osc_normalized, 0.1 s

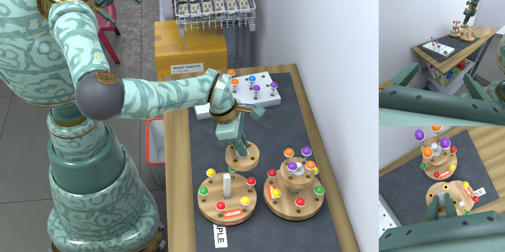R 276 -589 186, 24 -23 -94, -69 -72 0, 15. L 315 133 199, 27 -90 -35, -96 -20 -22, 110. Base. Camera -205 -1184 1095, 33 59 -73, 84 -54 -6

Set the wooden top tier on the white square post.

[-0.109, -0.026, 0.006, 0.000, -0.002, 0.046, 1.00, 0.000, 0.000, 0.000, 0.000, 0.000, 0.000, -1.00, 0.000, 0.000, 0.000]
